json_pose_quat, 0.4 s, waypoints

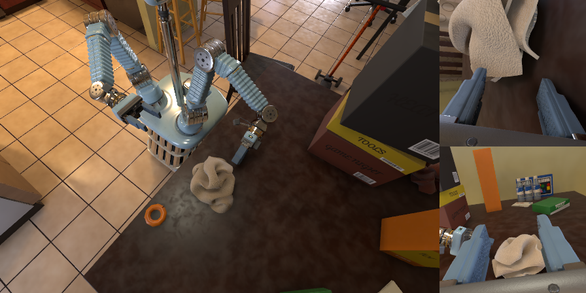R 332 269 234, -7 99 8, 100 7 3, 55. L 189 548 41, 90 3 -44, -44 -2 -90, 59. Camera 514 657 795, -39 -24 -89, -60 80 5
{"right": {"position": [0.332, 0.269, 0.234], "rotation": [0.528, -0.455, -0.505, -0.509], "gripper": 0.055}, "left": {"position": [0.189, 0.548, 0.041], "rotation": [0.382, -0.610, 0.589, -0.368], "gripper": 0.059}}

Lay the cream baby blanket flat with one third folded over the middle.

{"left": {"position": [0.232, 0.549, 0.042], "gripper": 0.060}}
